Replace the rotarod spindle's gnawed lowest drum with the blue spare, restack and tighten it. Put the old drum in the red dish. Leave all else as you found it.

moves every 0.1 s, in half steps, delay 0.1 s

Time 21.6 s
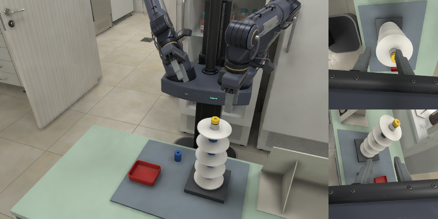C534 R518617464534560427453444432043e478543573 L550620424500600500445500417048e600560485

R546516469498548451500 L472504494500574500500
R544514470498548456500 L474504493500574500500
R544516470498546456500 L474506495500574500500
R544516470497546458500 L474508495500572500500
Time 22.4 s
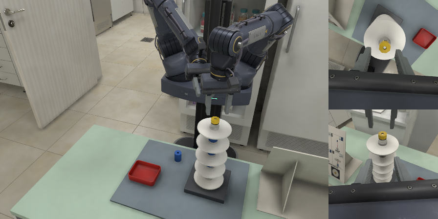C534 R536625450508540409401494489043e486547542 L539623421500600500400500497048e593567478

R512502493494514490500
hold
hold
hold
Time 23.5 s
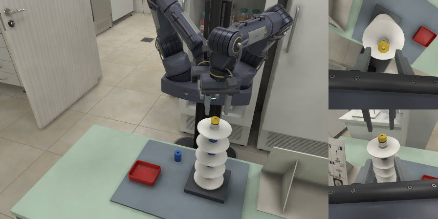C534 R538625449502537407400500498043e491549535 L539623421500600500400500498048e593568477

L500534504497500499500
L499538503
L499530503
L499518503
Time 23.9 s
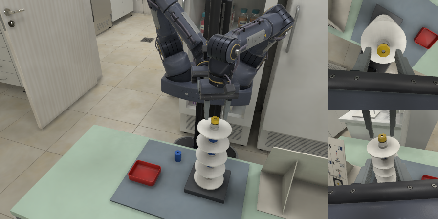C534 R538625448502537407400500498043e491549535 L539629421500600500400500498048e594568477

L501508502
hold
hold
L499498503500500500460
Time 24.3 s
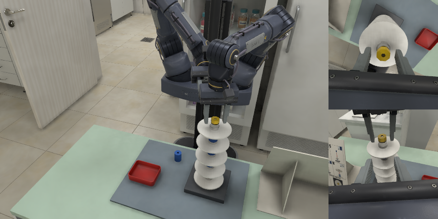C534 R538625448502537407400500498043e491549535 L539631421500600500400500498048e594569477

L499498503500500500460
L500498504500500500460
hold
L501498502500500500462
hold
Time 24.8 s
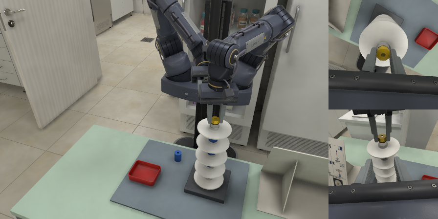C534 R538625448502537407400500498043e491549535 L539631421500600500400500498025e594569477

hold
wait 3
L501498502500454500500
L501498502500408500500
L501498502500390500500
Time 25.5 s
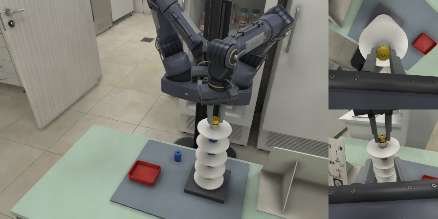C534 R538625448502537407400500498043e491549535 L539631421500600500403500476025e594569477

L501498502500390500500
L501498502500390500500
L501498502500390500500
L501498504500388500500
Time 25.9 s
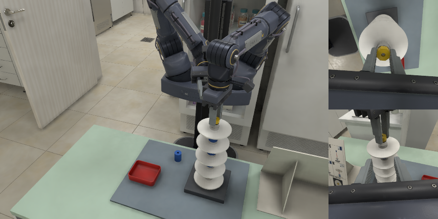C534 R538625448502537407400500498043e491549535 L539631421500600500451500413025e591566479

L503498503500390500500
L503498503500392500500
L502498506500390500500
L502498506500392500500e490496506
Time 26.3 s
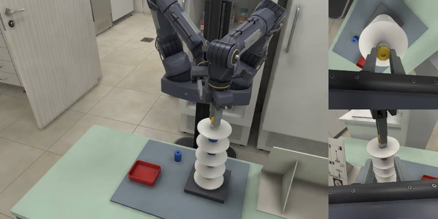C534 R538625448502537407400500498043e491549535 L539631421500600500531500405025e588565481

L502498506500392500500
L502498506500390500500
L502498506500392500500
L500498506502392499500
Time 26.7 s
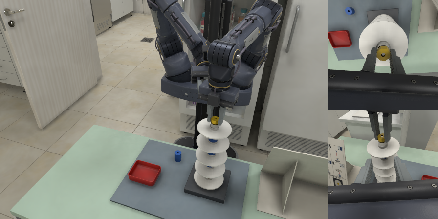C534 R538625448502537407400500498043e491549535 L539631420499600500591501458025e585563483

L500498506502392499500
L500498506500392500500
L500498506500390500500
L498498507502392499500
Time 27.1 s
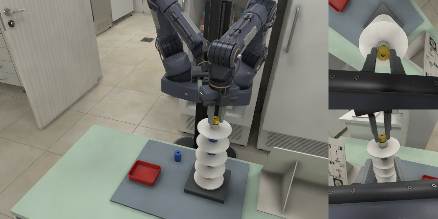C534 R538625448502537407400500498043e491549535 L539631420500600500592501538025e582562486

L498498507500392500500
L498498507500392500500
L498498507500390500500
L498498505500392500500
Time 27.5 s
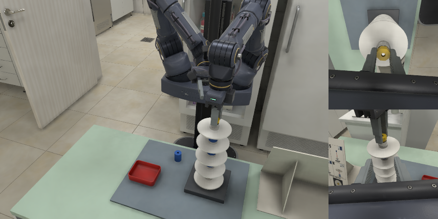C534 R538625448502537407400500498043e491549535 L539631420500600500536500593025e578561489

L498498505500390500500
L498498505500388500500
L497498503500394500500
L497498503500418500500
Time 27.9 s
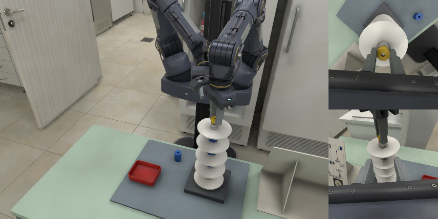C534 R538625449502537407400500498043e491549535 L539631421500600500456500590025e573561491

L497498503500446500512
L497498503500472500500
L499498503500490500500
hold
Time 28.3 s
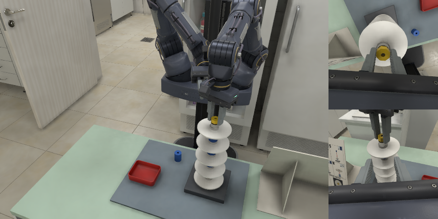C534 R538625448502537407400500498043e491549535 L539631421500600500428500569035e570561492

L501500502
hold
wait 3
L501498502500546500500
L501498502500590500500
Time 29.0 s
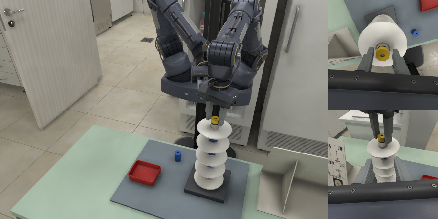C534 R538625449502537407400500498043e491549535 L539631421500600500428500569037e570561492

L501498502500608500500
L501498502501608502500
L501498502501610502500
L501500502500610500500
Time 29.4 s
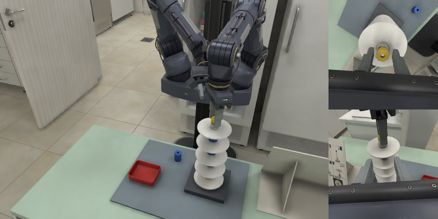C534 R538625449502537407400500498043e491549535 L539631421500600500493500600037e574561490

L500500504500610500500
L501498504500610500500
L501498502500610500500
L501498502500610500500
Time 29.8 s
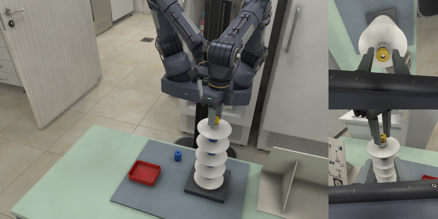C534 R538625449502537407400500498043e491549535 L539631421500600500568500573037e579561488

L501500502500610500500
L501500504500608500500
L501500502500610500500
L499498503500610500500
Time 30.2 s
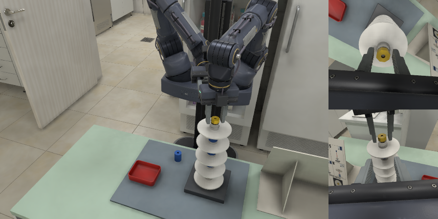C534 R538625448502537407400500498043e491549535 L539631421500600500600500500037e583562485

L501498502500610500500
L501498502500608500500
L501498502500610500500
L499500503500610500500
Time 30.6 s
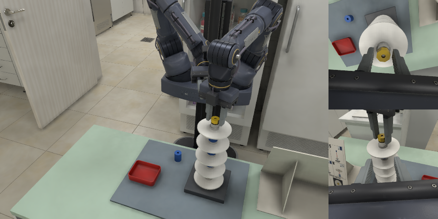C534 R538625448502537407400500498043e491549535 L539631421500600500569500427037e586563483

L500500504500610500500
L501498504500612500500
L501498502500610500500
L501500502500610500500
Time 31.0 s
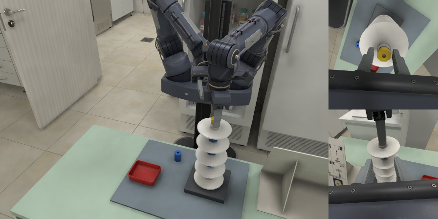C534 R538625448502537407400500498043e491549535 L539631421500600500493500400037e589565481

L501500502500610500500
L501498502500608500500
L499498503500608500500e516516485
L501498502500604500500
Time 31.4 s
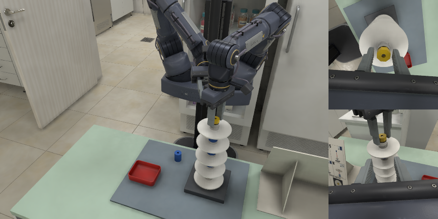C534 R538625448502537407400500498043e491549535 L539631421500600500422501437037e592567478

L501498502500582500500
L499498503498556501463
L499500503498530501500
hold
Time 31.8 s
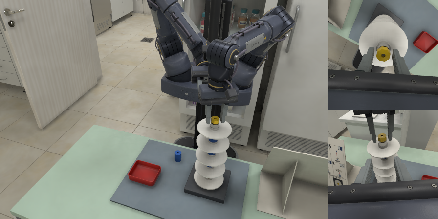C534 R538625448502537407400500498043e491549535 L539631421501600500400500494037e594569476

L501498502
hold
hold
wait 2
L499498503500454500500
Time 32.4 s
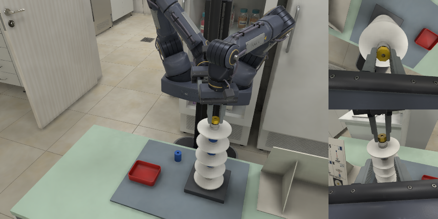C534 R538625448502537407400500498043e491549535 L539632421500600499400500498025e595569476

L499498503500410500500
L501498502500394500500
L501498502500390500500
L501498504500390500500
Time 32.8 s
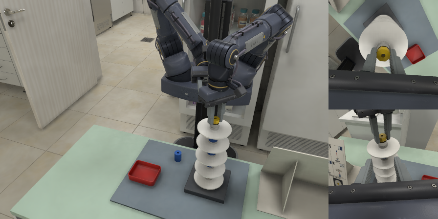C534 R538625448502537407400500498043e491549535 L539631421501600500415500448025e593568478

L501498504500390500500
L501498504500392500500
L501498504500392500500
L501498504500390500500
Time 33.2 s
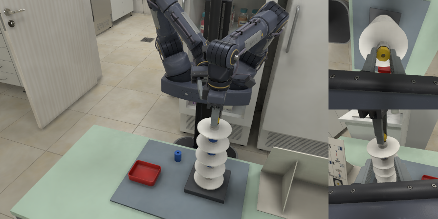C534 R538625448502537407400500498043e491549535 L539631421500600500480500402025e590566480

L501498504500392500500
L501498504500390500500
L502498506500390500500
L502498506500390500500
